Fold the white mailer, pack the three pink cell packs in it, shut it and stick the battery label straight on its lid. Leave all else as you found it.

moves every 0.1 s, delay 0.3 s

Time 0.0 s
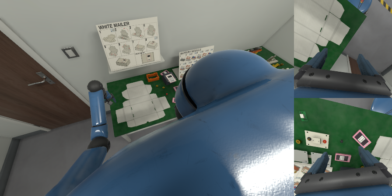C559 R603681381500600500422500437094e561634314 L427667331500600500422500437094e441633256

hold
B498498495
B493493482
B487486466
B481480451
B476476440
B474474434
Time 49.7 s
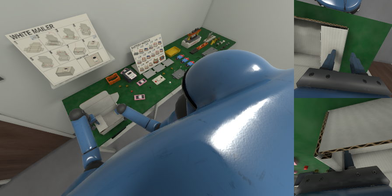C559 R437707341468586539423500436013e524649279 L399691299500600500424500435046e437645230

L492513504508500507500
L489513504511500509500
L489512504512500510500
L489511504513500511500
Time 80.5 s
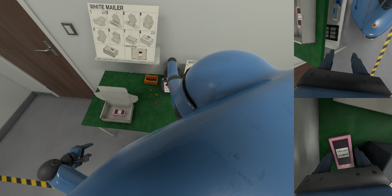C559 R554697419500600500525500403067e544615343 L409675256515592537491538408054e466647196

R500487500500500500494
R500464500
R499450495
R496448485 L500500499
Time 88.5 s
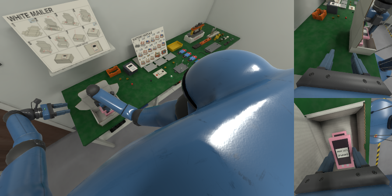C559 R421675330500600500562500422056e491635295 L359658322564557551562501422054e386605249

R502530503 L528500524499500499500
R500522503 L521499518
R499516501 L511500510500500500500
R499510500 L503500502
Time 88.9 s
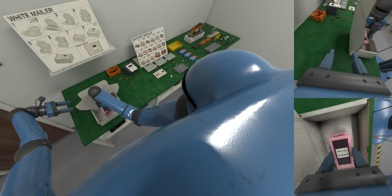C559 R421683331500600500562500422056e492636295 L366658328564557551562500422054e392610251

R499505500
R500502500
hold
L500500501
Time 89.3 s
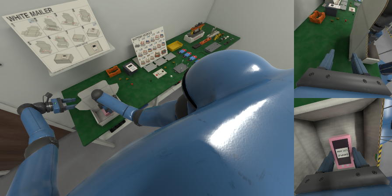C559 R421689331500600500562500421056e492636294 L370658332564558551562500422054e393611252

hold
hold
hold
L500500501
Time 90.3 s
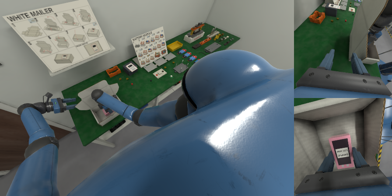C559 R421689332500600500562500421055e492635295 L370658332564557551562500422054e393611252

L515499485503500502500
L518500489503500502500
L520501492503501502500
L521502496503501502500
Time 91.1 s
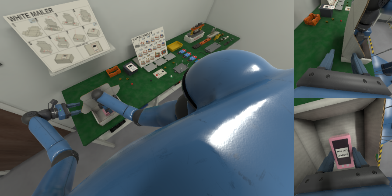C559 R421689332500600501562501421055e492635295 L383658322561558554562508422053e407630241

L519501511
L513501513
L507500514
L503500513
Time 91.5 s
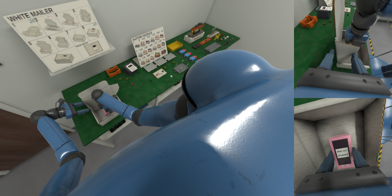C559 R421689332500600501562501421056e491635295 L392658325561557555562508422054e414634239

L504500511
L503500507
L500500503
hold
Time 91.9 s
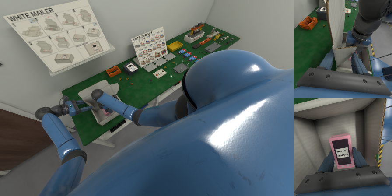C559 R421690332500600501562501421056e492636295 L396658330561557555562508422054e415634241

hold
hold
R502505499499500500511 L499500502500501500460
L499500502500502500460
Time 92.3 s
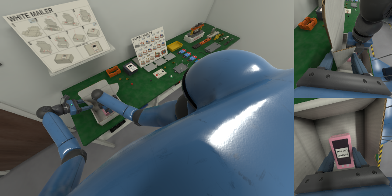C559 R420690332499600501562501421056e492635295 L396658331561557554562508422054e415633242

R501503499 L499500502500502500460
R501501499 L499501502500502500460
L500501503500502501490
R502497499 L500500502500502501490
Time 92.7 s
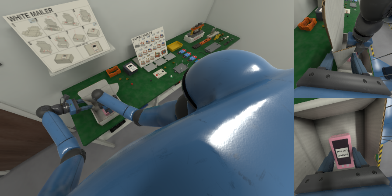C559 R421690332499600500562501421062e492636295 L396658331562557553560508421045e414633243

R505478498 L500500501500501500493
R510458499 L500500501500500500494
R518453507500500506500 L501500500500500500477
R527457515500499513500
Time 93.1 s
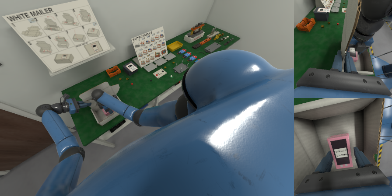C559 R422686331499600500562500421067e493636294 L395658331564557551557509419023e413631244

R536469524498499515500
R541481531496500515500
R543487534495500515500
R543488534495500515500 L500500501
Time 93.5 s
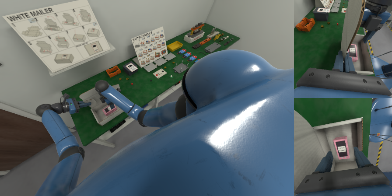C559 R430669336486599500562508422067e499639295 L396658332564557551557508418008e413631244

R542487534496501514500
R540487535496501514500
R528488541495500512500
R512490547493499508500
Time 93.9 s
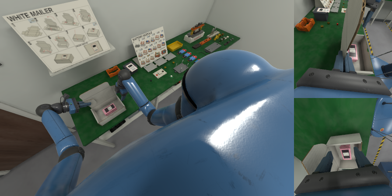C559 R449663350464593493559517421067e513643298 L395658331564557551557508418007e413631244

R491493547491496502500
R475496544490494498500
R463496539492495498500
R457495532495498500500
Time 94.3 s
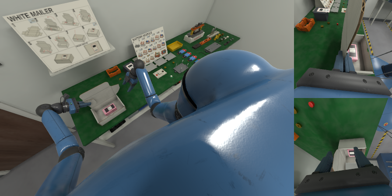C559 R458658369450585484557518420067e518640308 L395658332564557551557508418007e413631244

R455496512497499502500
R457498491498500503500
R471500487
R489499494
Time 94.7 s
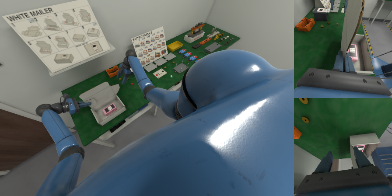C559 R442656384452583471562508422067e507624329 L396658331564557551557508418007e413631244

hold
hold
hold
hold
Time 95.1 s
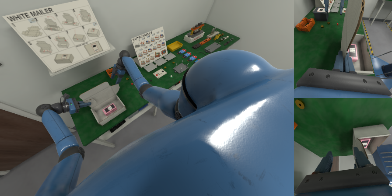C559 R433656381451582470562509422067e501620330 L395658332564557551557508418007e413631244

R510502486
R519503474
R516503471
R507502474
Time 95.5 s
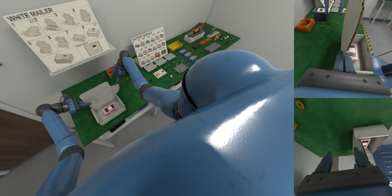C559 R433656380451582470562509422067e501621330 L395658332564557551557508418007e413631244

R498502474501500501500 L500500500502499501500
R493503474502500503500 L501500499504498503500
R493503474504500505500 L503500497506498504500
R494503475506500505500 L504501496508499506500
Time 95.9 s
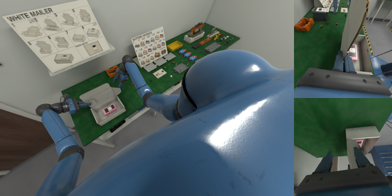C559 R438657369450582471561510422066e506630321 L395658331565558550556508418008e412631244

R498504479507501504500 L506502494511499508500
R502504484508501502500 L508503492514499510500
R505505487510501502500 L509506491516499513500
R507507489512502502500 L510508490518499514500
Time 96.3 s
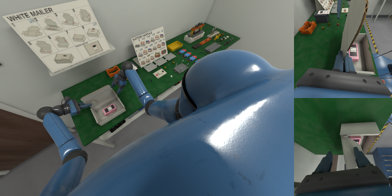C559 R436658358446581477561519423067e510637310 L397659329560557556556520419008e416634241

R508510489513503502500 L510510490519499514500
R508511490513503502500 L510511491519499514500
R507511492512502503500 L509511492517499512500
R505510493511501504500 L507511494515500511500
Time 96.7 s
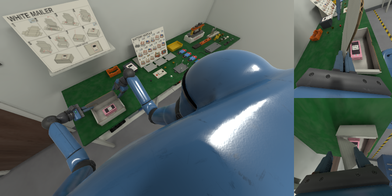C559 R439661353443582492558533426067e515643300 L400661325549552570549549428008e425642230

R503508495507501504500 L505509496511500508500
R504502499504501502500 L503507498507500505500
R512484508504502501500 L502504500504500502500
R519464513504503500500
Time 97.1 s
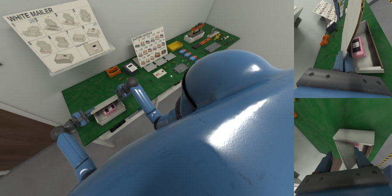C559 R442666349439579508554549432067e524648286 L403665321540542582538574444007e437647218

R513452504504503499500
R502449490505502499500
R486458476505502499500
R473472466505503500500
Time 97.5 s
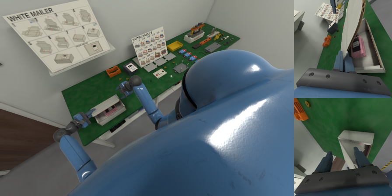C559 R448655352439578515552553433067e525648286 L404666321539540583536576446007e438648217

R464485462505502500500
R460494461505502500500
R458497461505502500500
R458497461505502500500
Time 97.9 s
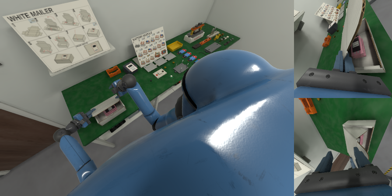C559 R440639340440577523550558435067e520647287 L404666321539540583536576446007e438648217

R459497462504502500500
R462497464504502500500
R477498478
hold
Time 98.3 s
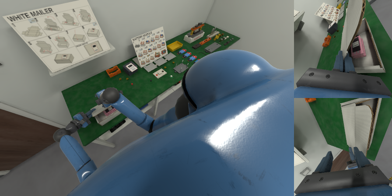C559 R422638323442575531548563438067e513646283 L404666321539540583536576446007e438648217

R500500501
hold
hold
hold
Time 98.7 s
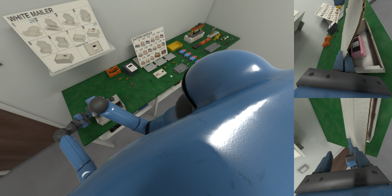C559 R414637315442574534547564440067e507645280 L404666321539540583536576446007e438648217

R500501501
hold
hold
R500500501
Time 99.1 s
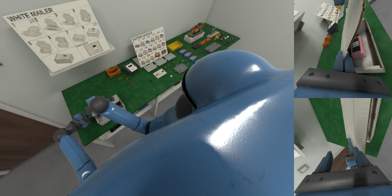C559 R414637315442574534547564440067e507645280 L404666321539540583536576446007e438648217

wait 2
R504507496
R507515491
R508520490
R506522493
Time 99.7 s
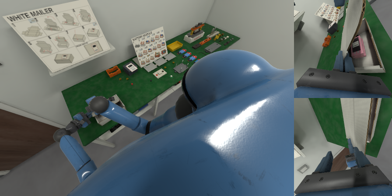C559 R414638315442574534547564440067e507645280 L404666321539540583536576446007e438648217

R503527497
R500530501500500499500
R498532504
R496531506 L500498500
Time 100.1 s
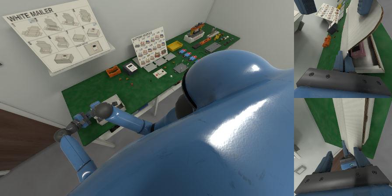C559 R417646311442574534547564440066e515647277 L404667321539539583536577447007e438648217

R494525509
R492518511
R492512511 L500499499500500500500
R494510508 L501501499502500501500
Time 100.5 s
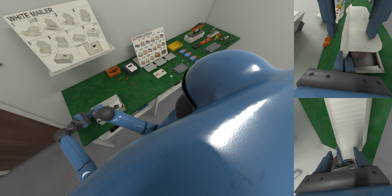C559 R416658313442574534547564440065e520648276 L404667321539539583536577447007e439648216

R497510504 L502504497506500504500
R500511500 L504507495509500507500
R502511498 L504509494510500508500
R502510498 L504511494511501508500
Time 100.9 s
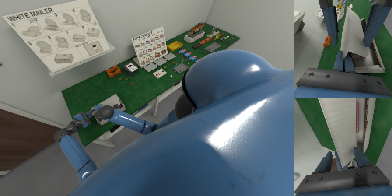C559 R413663316443575534548564439067e519648277 L404667321538538584535578449007e439648216

R501508498 L504511495511501509500
R503505497 L504511496510500508500
R510493496499502496500 L503508497506500505500
R519483495496503492500
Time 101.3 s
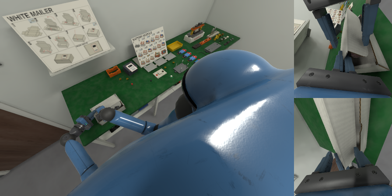C559 R414668315443575534548564439067e521648276 L405670319534529590524589462007e442648212

R528490498495503490500
R532504502496503490500
R525513504497503493500
R515515504498502496500
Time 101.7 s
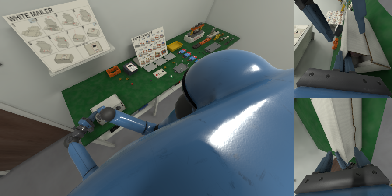C559 R420665313450580532550558436067e521648276 L405672319532524592519593469007e445649211

R506510502
hold
hold
R500500500
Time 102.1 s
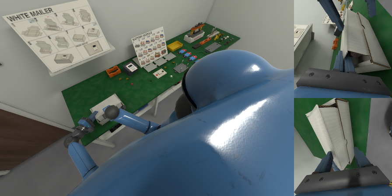C559 R429670315458586530553550432067e525649275 L405672319532524592519593469007e444649210

R500500501 L501501499500500500511
R499498504500497500500
R499497507500495500500 L501501499
R499499505
R500502501 L500499498
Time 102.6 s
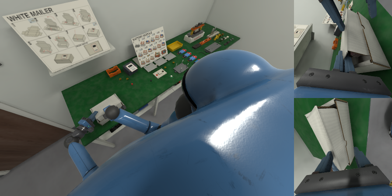C559 R429670315458586530554550433067e525649276 L406672318532524592519593469011e445649210

L497497490500501500497
R500502499 L494495481
L491492474
R501503499 L490489471
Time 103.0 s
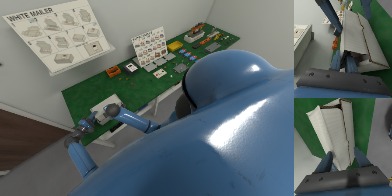C559 R429670316457585529556551434067e525649276 L406672317532524592519593469019e445649210

R502507498 L490486473
R503512497 L492484479
R503518496 L496489488
R503522496
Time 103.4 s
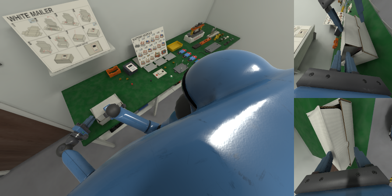C559 R429671317457585529556551434067e525649276 L401668306533524591518593469016e447649207

R502521498 L500500500500500500503
R502518499 L500500501
R501513499
R501510500
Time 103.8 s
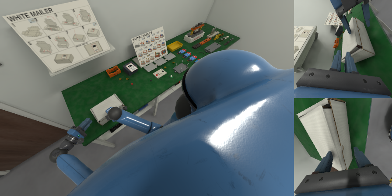C559 R430679315457585529556551434067e529649275 L400664302533524591518593469016e449649206

L500500500500500500503
R501504500499500499500
hold
hold
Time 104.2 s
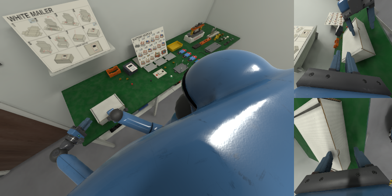C559 R430683315456585530556552435068e531649274 L400664302533524591518593469019e448649206

hold
hold
R509484508499500499467
R518467519499499500500
R520469535500498501500
